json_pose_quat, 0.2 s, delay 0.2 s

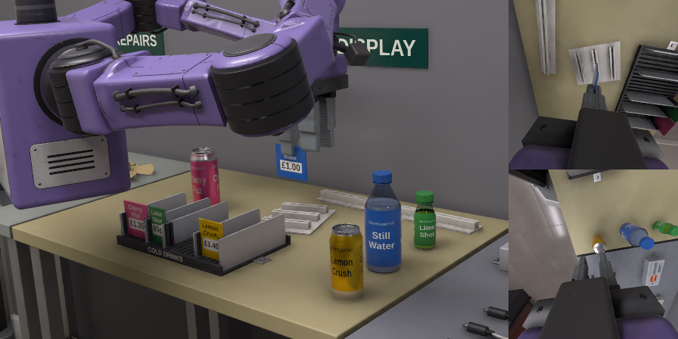R 390 -257 242, 0 0 -100, 92 39 0, 24. L 517 86 148, 2 0 -100, -93 -36 -2, 2. Base. Camera -150 -1230 494, 39 88 -25, 91 -42 -6
{"right": {"position": [0.390, -0.257, 0.242], "rotation": [0.001, -0.552, -0.834, 0.001], "gripper": 0.024}, "left": {"position": [0.517, 0.086, 0.148], "rotation": [0.007, -0.823, 0.568, -0.006], "gripper": 0.002}, "base": [0.000, 0.000, 0.000]}

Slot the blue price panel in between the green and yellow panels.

{"left": {"position": [0.411, 0.050, 0.155], "rotation": [0.006, -0.828, 0.561, -0.001], "gripper": 0.000}}
